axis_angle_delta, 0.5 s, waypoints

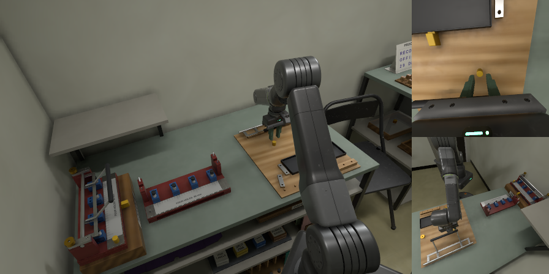R 410 -529 62, 0 1 -100, 59 81 1, 26. Base. Camera 107 386 851, 47 -62 -63, -84 -54 -10

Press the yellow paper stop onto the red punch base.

position: 0.0 -0.2 -0.7; rotation: -0.99 0.00 -0.13 0.3
base: 0.0 0.0 0.0
